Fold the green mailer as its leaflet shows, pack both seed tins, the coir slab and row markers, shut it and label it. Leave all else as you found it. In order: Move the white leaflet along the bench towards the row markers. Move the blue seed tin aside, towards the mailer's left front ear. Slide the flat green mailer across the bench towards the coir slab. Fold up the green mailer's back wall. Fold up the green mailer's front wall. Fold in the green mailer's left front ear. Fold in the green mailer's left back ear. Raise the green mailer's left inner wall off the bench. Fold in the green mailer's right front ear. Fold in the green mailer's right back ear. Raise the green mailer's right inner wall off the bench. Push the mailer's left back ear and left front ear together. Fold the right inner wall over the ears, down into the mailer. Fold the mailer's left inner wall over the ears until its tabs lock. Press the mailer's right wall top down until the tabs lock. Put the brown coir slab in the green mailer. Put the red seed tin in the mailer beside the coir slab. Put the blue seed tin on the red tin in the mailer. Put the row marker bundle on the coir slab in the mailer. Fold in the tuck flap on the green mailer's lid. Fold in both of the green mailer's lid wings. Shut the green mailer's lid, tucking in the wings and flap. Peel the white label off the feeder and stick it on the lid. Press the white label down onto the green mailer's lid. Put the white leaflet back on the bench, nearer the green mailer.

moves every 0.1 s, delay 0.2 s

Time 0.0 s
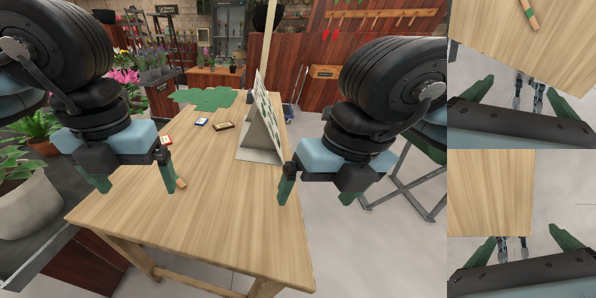C537 R542564292499600500600501499110e616520273 L461555294500600499600500500110e387514275 E500538

hold
R500498500e499505503 L500498500e501504503
R500492500e498510507 L500492500e502511508
R500485500e496509508 L500484500e504511511
R500478500e495504507 L501478500501500500500e505505510
R500473500501500500500e494499506 L501474500e507499508
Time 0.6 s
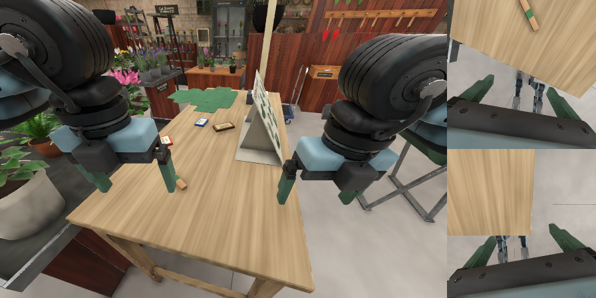C537 R542563293499600500600501499110e616525275 L461555295500600499600500500110e388518277 E500538

R500473499e493496505 L500473499e507496507
R500476500e494493504 L500476499e506494505
R500478501e495490502 L500478500e506490503
R500479500e495489501 L500479501e505490502
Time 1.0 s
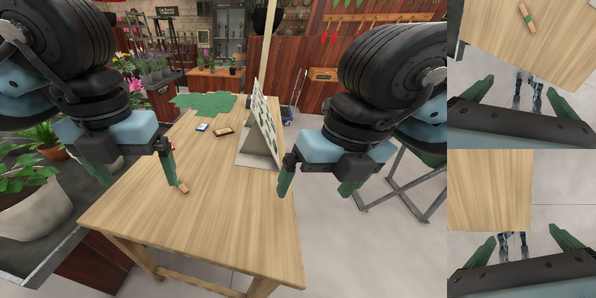C537 R542561295499600501600501499110e613534280 L461553297501600500600499500110e391528283 E500538

R500479499e495489501 L500478500e505490502
R500481500e495491501 L500481500e505490501
R500483500e495493501 L500483500e504489500
R500486500e495494500 L500486500e502487498
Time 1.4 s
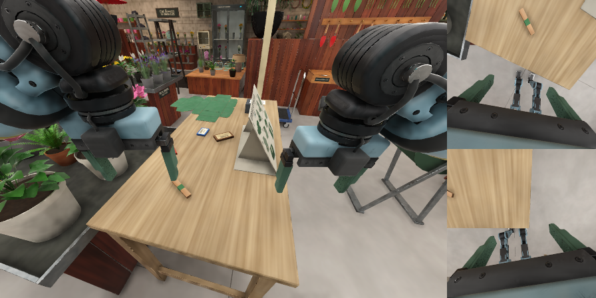C537 R542561298499600501600501499110e611539283 L461553300501600500600499500110e393533287 E500538

R500492501499500500500e499493497 L500492501e499488496
R500499501 L500499501499500500500
hold
hold
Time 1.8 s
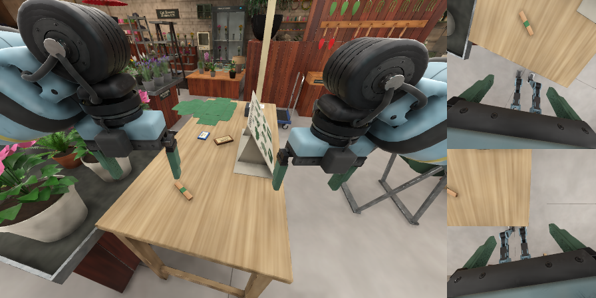C537 R542565301499600500600501499110e609545286 L461557304501600500600499500110e394537290 E500538

hold
hold
R503508483498506499490e510491493 L502512484500500500481e491491492
R505516466495513498470e519481485 L502523469500500500460e483485487
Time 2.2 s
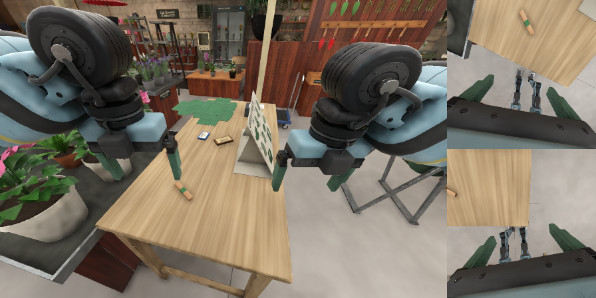C537 R542565301499600500600501499110e610544286 L461557303500600499600500500110e394537290 E500538

R506513457494516498500e520474482 L495519466500500500460e479484483
R506504456494517498480e517471482 L487510470500500500468e477487481
R508488459493517498500e514473484 L479499476
R511475462493517498500e512477484 L475490483e488498488
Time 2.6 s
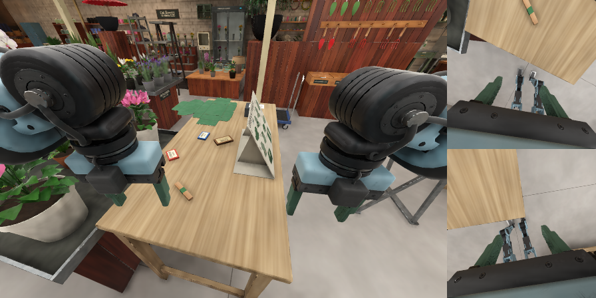C537 R544570287501600493598497480073e616537281 L460564292500600500600500500070e388532285 E500538

R512473467494515498500 L483492491e485500487
R512477474494512498500 L494497497
R508486485496507499500
hold
